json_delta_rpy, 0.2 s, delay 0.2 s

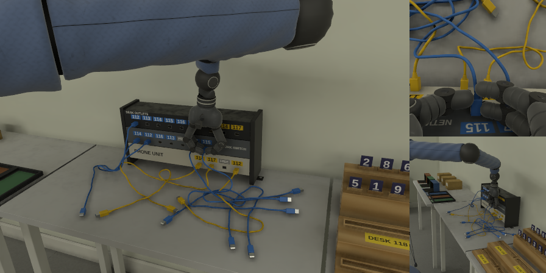R 803 -344 116, 7 11 -99, 5 99 12, 4, tips 0 -17 159, 15 6 159, -15 14 162. Base. Camera -196 -680 624, 87 29 -39, 30 -95 -4

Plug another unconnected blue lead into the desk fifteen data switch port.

{"arm": {"position": {"x": -4.3, "y": 0.3, "z": -0.2}, "grip": 0.00}}
